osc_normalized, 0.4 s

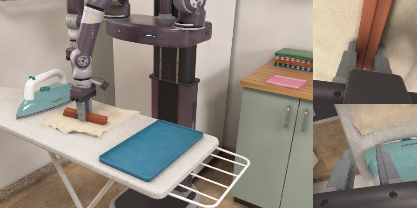R 321 -166 998, 0 0 -100, 100 -4 0, 36. L 438 -29 896, 1 0 -100, -99 -16 -1, 27. Base. Camera 1226 852 1425, -76 -53 -38, -58 82 1

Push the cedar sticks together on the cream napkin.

[0.000, 0.000, 0.000, 0.000, 0.000, 0.000, 0.24, 0.002, 0.001, 0.028, 0.000, 0.000, 0.000, 0.10, 0.000, 0.000, 0.000]
